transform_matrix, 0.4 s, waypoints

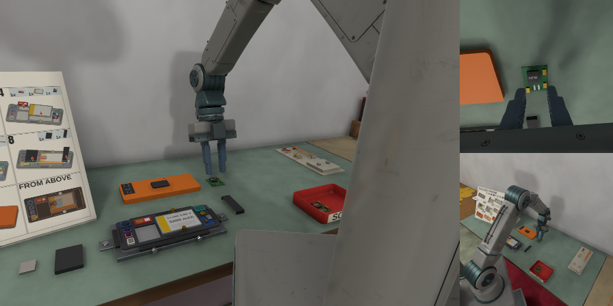R 469 272 38, -23 -14 -96, 49 -87 1, 27. Base. Camera -197 232 325, 94 1 -34, 3 -100 5
matrix: 0.839 0.494 -0.228 0.469 0.474 -0.870 -0.138 0.272 -0.266 0.007 -0.964 0.038; gripper: 0.027
base: 0.000 0.000 0.000

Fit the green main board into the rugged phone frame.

matrix: 0.846 0.482 -0.229 0.469 0.463 -0.876 -0.134 0.275 -0.265 0.008 -0.964 0.018
